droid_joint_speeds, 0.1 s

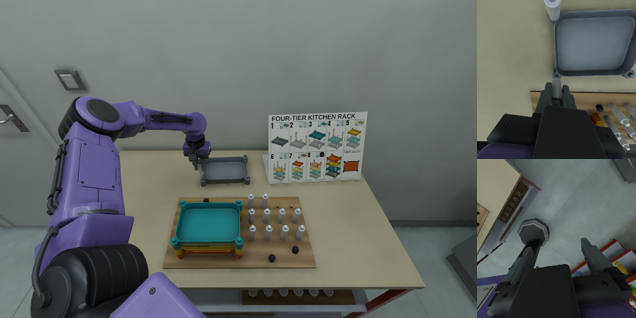R joints 165 -15 -52 101 52 -99 -23, 372 -454 474, 0 0 -100, 0 -100 0, 94. L joints 124 59 17 75 -39 -66 40, 499 543 114, 0 0 -100, 47 -88 0, 21. Torso joints 834. Base. Head 38 44. Camera 115 50 735, 57 44 -69, 61 -79 0

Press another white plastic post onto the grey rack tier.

[0.00, 0.01, 0.00, -0.01, 0.00, 0.00, 0.00, 0.00, -0.18, -0.03, 0.02, -0.02, -0.02, 0.18, -0.06, 1.00, 0.000, 0.000, 0.000, 0.00, 0.00, 0.00]
